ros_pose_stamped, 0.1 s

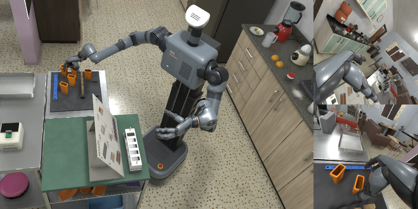R 453 -610 1008, 24 11 -97, 37 -93 -1, 53, tips 17 -1 124, 28 93 125, 6 44 74, -13 40 66. L 555 217 1363, 34 -93 -16, -92 -36 14, 96, tips 17 13 122, 29 -106 123, 6 -107 125, -18 -107 121. Base. Camera 1258 572 2351, -58 -33 -75, -65 74 17
right_pose: {position: {x: 0.4530, y: -0.6105, z: 1.0083}, orientation: {x: -0.974, y: -0.186, z: -0.128, w: 0.031}}
right_gripper: {position: 0.0535}
right_thumb: {thumb_x: 0.0173, thumb_y: -0.0015, thumb_z: 0.1236}
right_index: {index_x: 0.0278, index_y: 0.0935, index_z: 0.1251}
right_middle: {middle_x: 0.0056, middle_y: 0.0435, middle_z: 0.0744}
right_ring: {ring_x: -0.0131, ring_y: 0.0403, ring_z: 0.0663}
left_pose: {position: {x: 0.5554, y: 0.2173, z: 1.3632}, orientation: {x: 0.653, y: -0.390, z: 0.505, w: 0.408}}
left_gripper: {position: 0.0960}
left_thumb: {thumb_x: 0.0168, thumb_y: 0.0126, thumb_z: 0.1220}
left_index: {index_x: 0.0291, index_y: -0.1060, index_z: 0.1235}
left_middle: {middle_x: 0.0056, middle_y: -0.1069, middle_z: 0.1246}
left_ring: {ring_x: -0.0180, ring_y: -0.1070, ring_z: 0.1210}
base: {forward: 0.0000, left: 0.0000, turn_left: 0.000}

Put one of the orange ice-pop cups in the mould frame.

right_pose: {position: {x: 0.4551, y: -0.6084, z: 0.9861}, orientation: {x: -0.969, y: -0.208, z: -0.127, w: 0.034}}
right_gripper: {position: 0.0473}
right_thumb: {thumb_x: 0.0173, thumb_y: 0.0029, thumb_z: 0.1236}
right_index: {index_x: 0.0279, index_y: 0.0899, index_z: 0.1251}
right_middle: {middle_x: 0.0056, middle_y: 0.0437, middle_z: 0.0741}
right_ring: {ring_x: -0.0133, ring_y: 0.0401, ring_z: 0.0656}
left_pose: {position: {x: 0.5555, y: 0.2173, z: 1.3634}, orientation: {x: 0.653, y: -0.390, z: 0.505, w: 0.408}}
base: {forward: 0.0002, left: 0.0000, turn_left: 0.000}
